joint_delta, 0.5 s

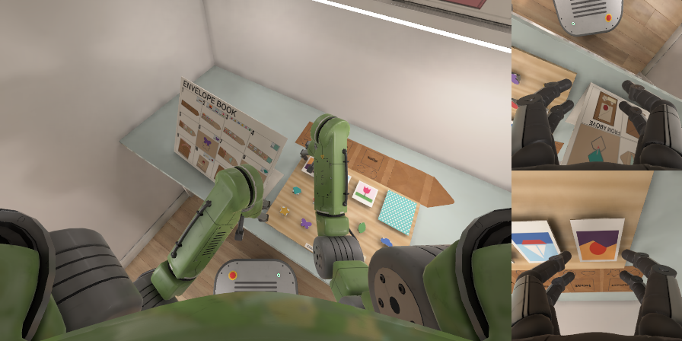R joints -1 -17 52 87 119 133 71, 506 -238 53, 28 -20 -94, 56 83 -1, 73, tips 18 -45 147, 18 45 147, -18 45 147, -18 -45 147. L joints -43 -52 77 100 103 161 51, 294 26 92, 15 -2 -99, 15 99 0, 74, tips 18 45 147, 18 -45 147, -18 -45 147, -18 45 147. Torso joints 672. Base. Head 0 60. Camera 98 0 682, 50 0 -87, 0 -100 0

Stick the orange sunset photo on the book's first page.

R500504473508524472523499t500500500i500500500m500500500r500499500 L501500499501501500500501t500500500i500499500m500499500r500501500 B500500500 E500500
